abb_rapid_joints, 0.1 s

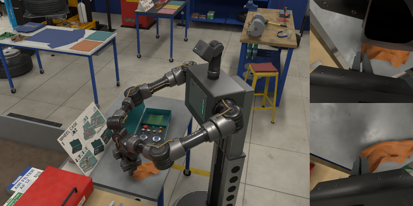R joints 72 6 -88 63 -74 -9 40, 558 -38 906, -4 17 -99, -97 -23 0, 4. L joints 74 9 -95 76 -69 -12 77, 540 37 906, 4 -17 -99, -97 -23 0, 7. Torso joints 862. Base. Camera 734 1236 2168, -23 -81 -54, -96 29 -2
T_ROB_R: MoveAbsJ [71.6,6.0,-88.3,62.7,-74.5,-8.6,40.3], vmax, fine, tool0;
T_ROB_R: g_MoveTo 3.7;
T_ROB_L: MoveAbsJ [73.6,9.3,-95.1,75.9,-68.5,-11.7,77.0], vmax, fine, tool0;
T_ROB_L: g_MoveTo 7.3;
Set_torso [862.5];
Set_base [0.0,0.0,0.0];

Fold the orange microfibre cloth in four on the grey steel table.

T_ROB_R: MoveAbsJ [73.6,6.9,-90.1,66.3,-74.3,-7.0,43.6], vmax, fine, tool0;
T_ROB_R: g_MoveTo 0.6;
T_ROB_L: MoveAbsJ [74.6,9.7,-94.4,78.2,-70.0,-11.7,79.0], vmax, fine, tool0;
T_ROB_L: g_MoveTo 6.9;
